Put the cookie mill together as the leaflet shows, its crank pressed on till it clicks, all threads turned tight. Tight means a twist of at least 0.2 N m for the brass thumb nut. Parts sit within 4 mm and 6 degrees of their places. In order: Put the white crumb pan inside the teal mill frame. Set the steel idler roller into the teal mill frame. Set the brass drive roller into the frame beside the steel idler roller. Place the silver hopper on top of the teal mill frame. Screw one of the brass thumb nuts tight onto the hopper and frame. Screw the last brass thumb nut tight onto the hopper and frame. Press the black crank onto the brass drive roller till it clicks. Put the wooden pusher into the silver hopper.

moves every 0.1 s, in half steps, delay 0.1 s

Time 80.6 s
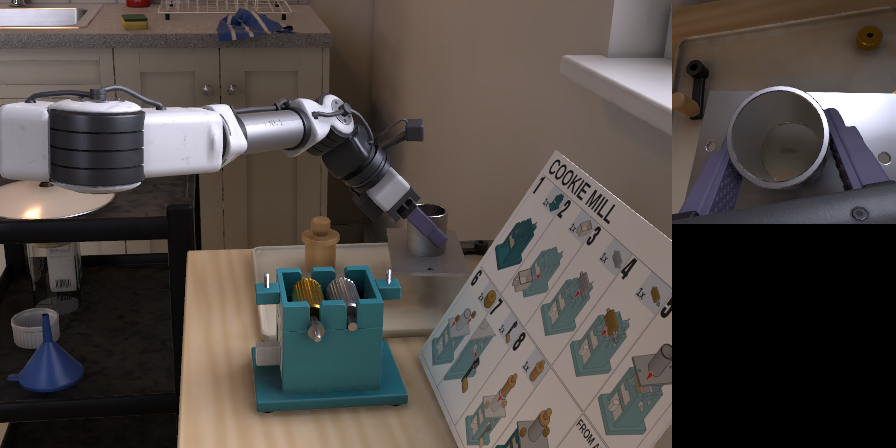C521 R535616552569571517523500403055e441565469

R472450479500538500500
R469454478499538502500
R464456473499536502500e498464508
R463458470500538500500e496462507
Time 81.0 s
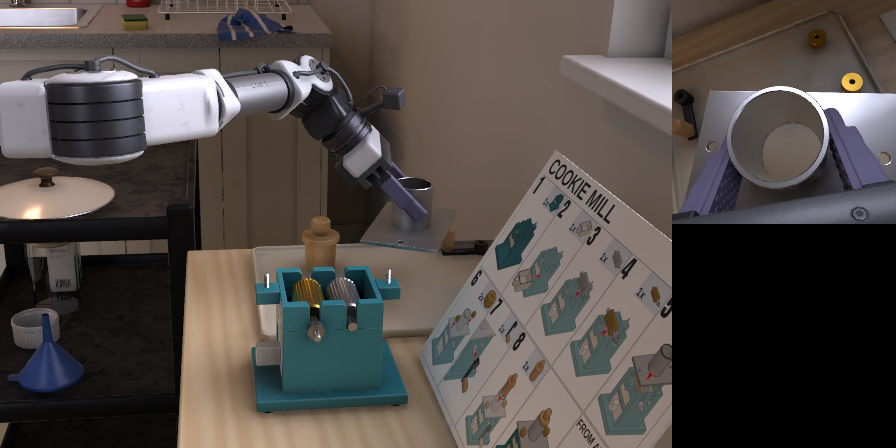C521 R528606548570571497496500400055e441558471

R461462467500538500500
R459466466499538502500
R456468462499538502500
R456472462498538499500
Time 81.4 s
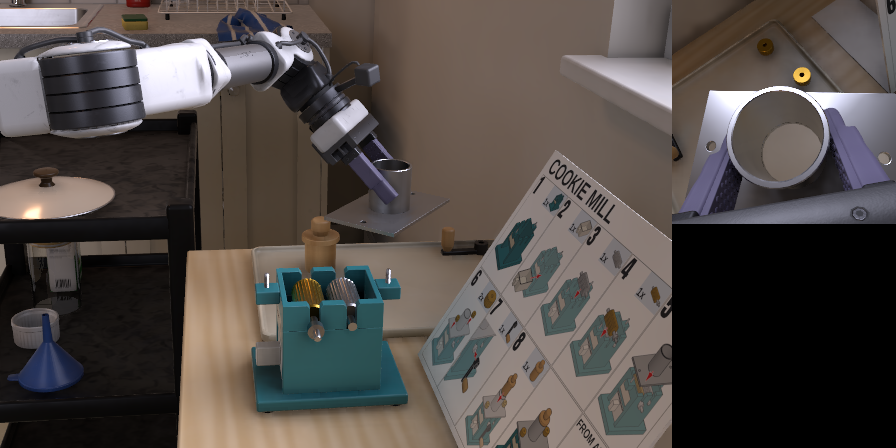C521 R520598541567571478468501405055e440551472

R455474460498538499500
R455478457499538502500
R456480453499538502500
R457484452500538500500e496482496
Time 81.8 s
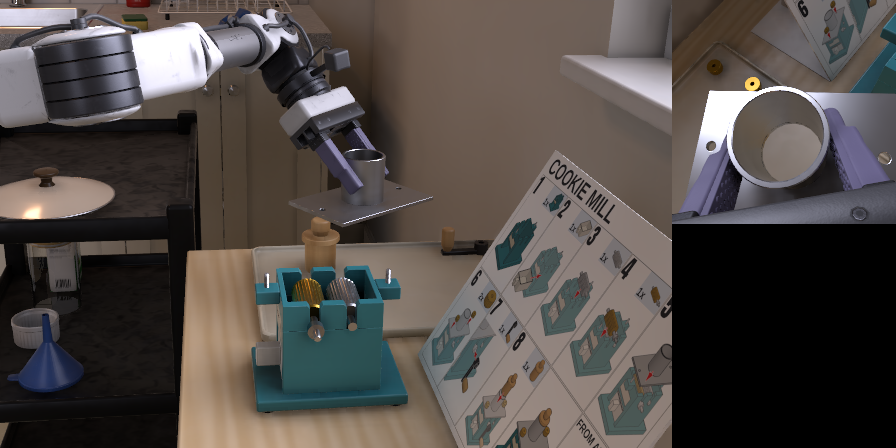C521 R510593532558571461444500417055e440548472

R458488450500538500500e493468496
R462492447499538502500e490466493
R465496444499538502500e489464495
R471502443499538502500e489472490
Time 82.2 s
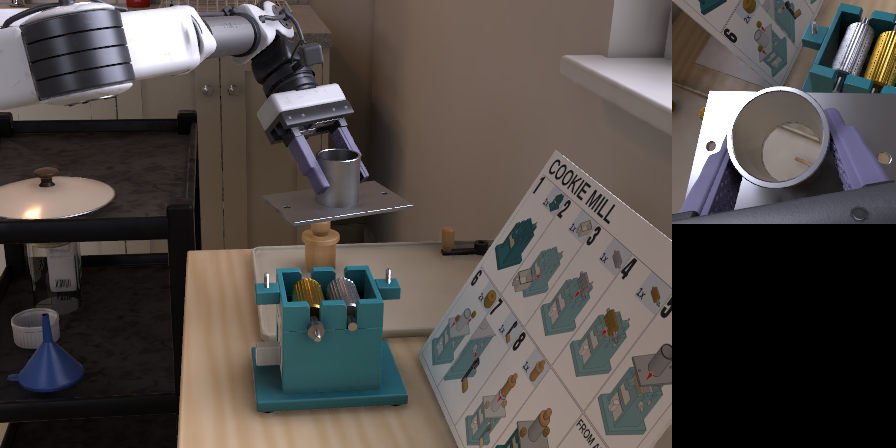C521 R502591521545571446423500436055e438543470

R477504444499536502500e493486487
R484506447500532500500e496490491
R491508460500524500500e496488496
R495504475500516500500e497488501
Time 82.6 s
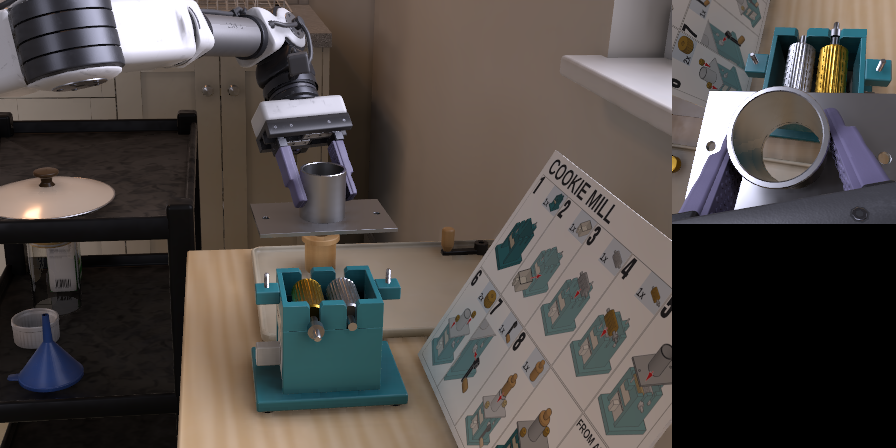C521 R497592509530571437410500457055e437539468

R497502487500508500500e498490504
R499500497e499498502
hold
hold
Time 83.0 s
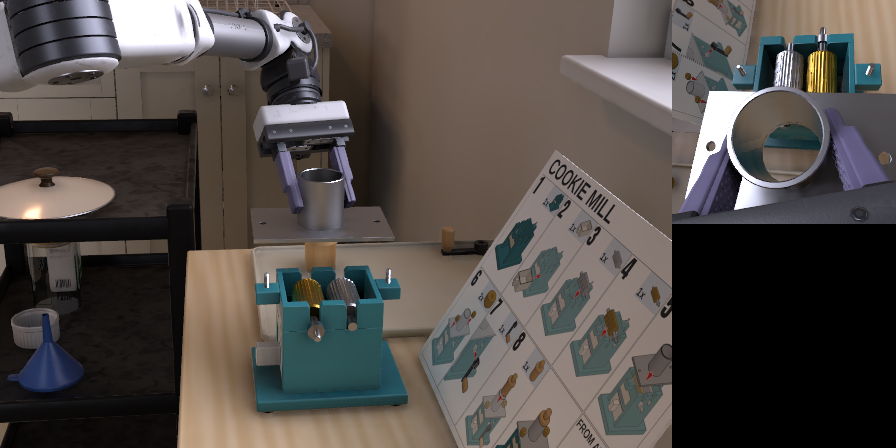C521 R497593507527571435408500462055e436537467

R501498489
R504498475
R506500456498500499500
R507500441
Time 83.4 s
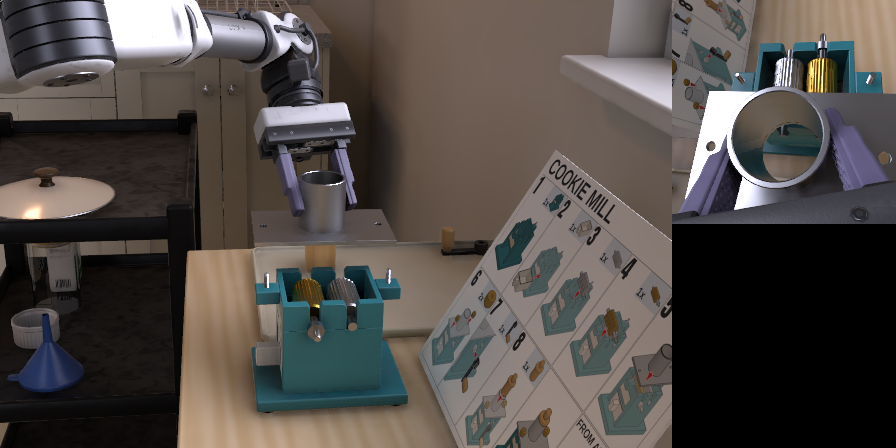C521 R497593504527571435408500462055e435537465

R508502430e481490453
R508502430e481490454
R507506443e485496463
R504510457e489502472
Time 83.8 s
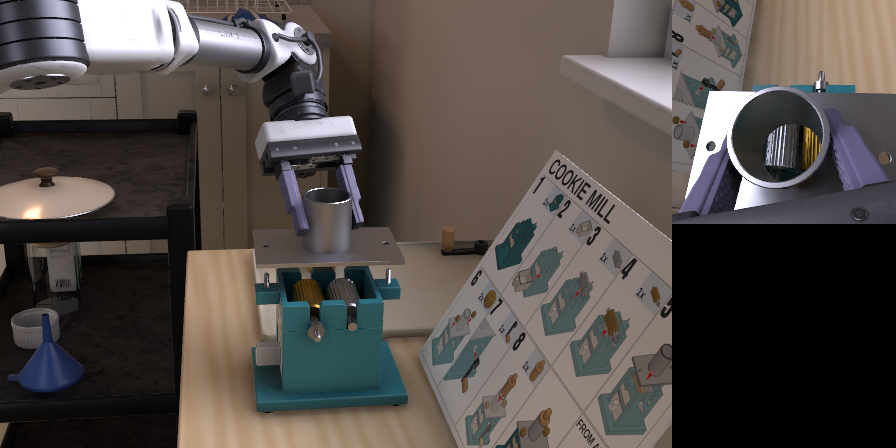C521 R499593489527571435408500462055e432536456

R504514475e495504484
R502514487
R500516496
R500516500
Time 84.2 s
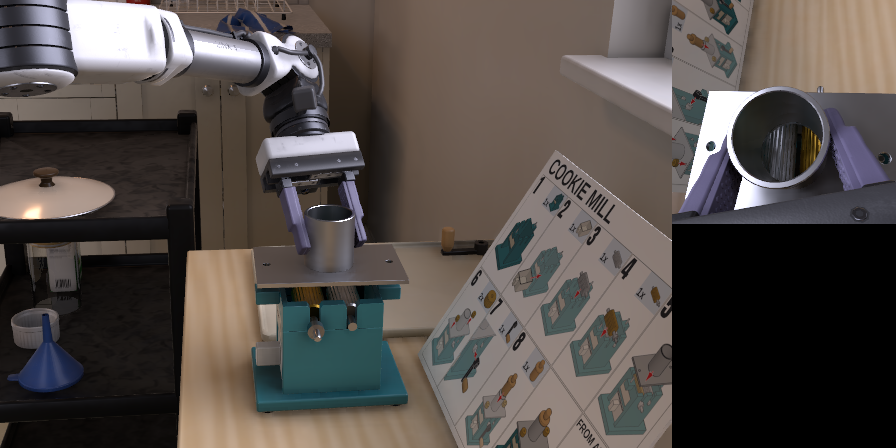C521 R500597484527570434408500462055e430536452

R499516502
R499516502
R500512500
R500506500
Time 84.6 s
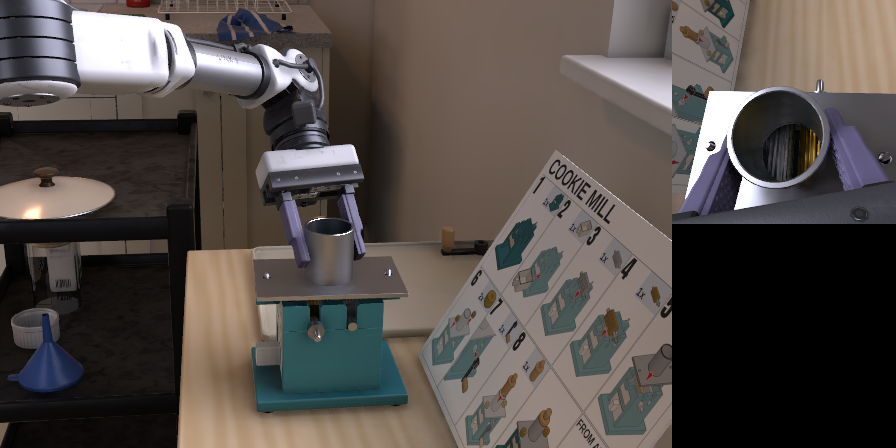C521 R500600484527571434408500462055e431539452

hold
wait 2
R500500500500500500520
hold
hold
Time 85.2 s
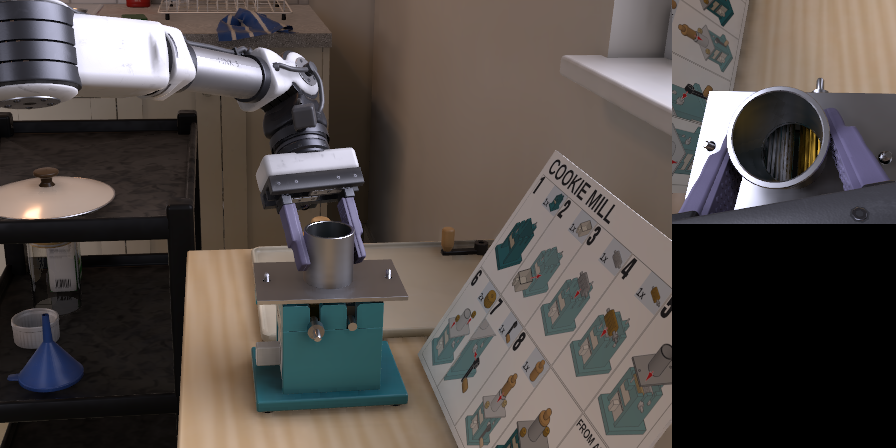C521 R500601484527571435408500462055e431539452

hold
hold
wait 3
R499492502
R497480505
